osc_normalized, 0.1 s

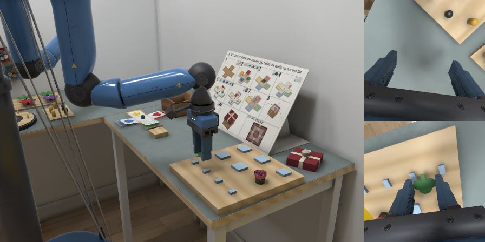R 289 -436 76, 0 0 -100, 35 94 0, 39. L 361 373 128, 0 0 -100, -25 97 0, 94. Base. Camera -368 -1041 533, 64 67 -37, 71 -70 -3

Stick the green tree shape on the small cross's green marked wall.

[0.053, 0.142, 0.007, -0.003, 0.001, -0.121, 0.21, 0.000, 0.000, 0.000, 0.000, 0.000, 0.000, -1.00, 0.000, 0.000, 0.000]
